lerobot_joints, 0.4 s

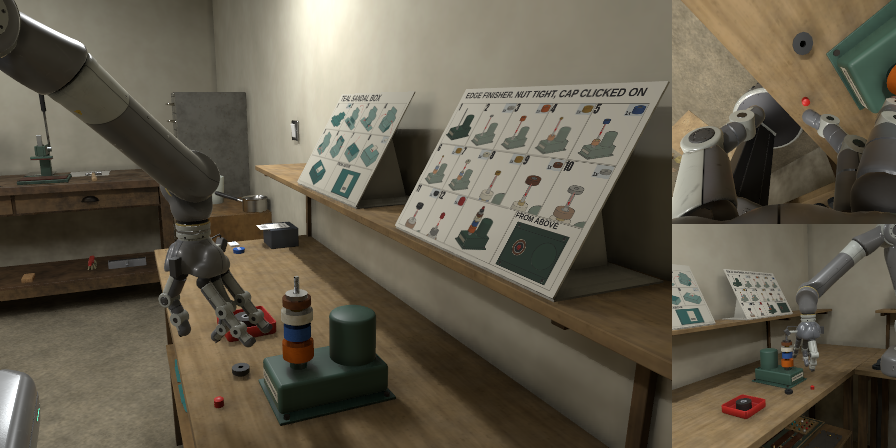R joints -54 14 -20 118 -9 57 62, 422 265 133, 0 0 -100, 69 -73 0, 48, tips 0 -37 176, 30 121 160, 0 34 178, -30 121 160. Torso joints 706. Camera 264 -660 543, 42 88 -23, 90 -43 0
{"j1.pos": -54.3, "j2.pos": 14.0, "j3.pos": -20.0, "j4.pos": 117.9, "j5.pos": -9.3, "j6.pos": 57.4, "j7.pos": 62.2, "grip.pos": 32, "thumb_x.pos": 0.0, "thumb_y.pos": -37.0, "thumb_z.pos": 175.8, "index_x.pos": 30.3, "index_y.pos": 121.1, "index_z.pos": 160.2, "middle_x.pos": 0.0, "middle_y.pos": 34.4, "middle_z.pos": 178.0, "ring_x.pos": -30.3, "ring_y.pos": 120.8, "ring_z.pos": 160.4, "t1.pos": 705.8}

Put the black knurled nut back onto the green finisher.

{"j1.pos": -44.7, "j2.pos": 24.9, "j3.pos": -10.1, "j4.pos": 109.3, "j5.pos": -8.3, "j6.pos": 54.0, "j7.pos": 21.9, "grip.pos": 29, "thumb_x.pos": 0.0, "thumb_y.pos": -35.3, "thumb_z.pos": 175.9, "index_x.pos": 30.3, "index_y.pos": 124.8, "index_z.pos": 156.8, "middle_x.pos": 0.0, "middle_y.pos": 32.5, "middle_z.pos": 178.2, "ring_x.pos": -30.3, "ring_y.pos": 124.7, "ring_z.pos": 156.8, "t1.pos": 705.8}
